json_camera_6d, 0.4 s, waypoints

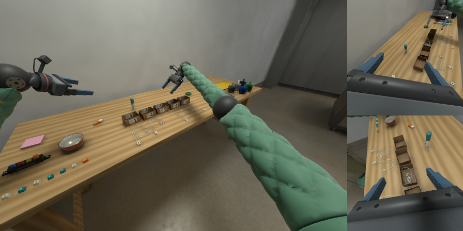R -46 -193 855, -64 77 -1, -55 -45 70, 110. L -441 -136 560, 36 -9 93, 82 50 -27, 110. Camera 468, 0 -84 -54
{"right": {"position": [-0.046, -0.193, 0.855], "rotation": [-0.538, -0.455, -0.710, -0.549, -0.449, 0.704], "gripper": 0.110}, "left": {"position": [-0.441, -0.136, 0.560], "rotation": [0.435, -0.862, -0.259, 0.823, 0.497, -0.274], "gripper": 0.110}}

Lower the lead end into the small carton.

{"done": true}
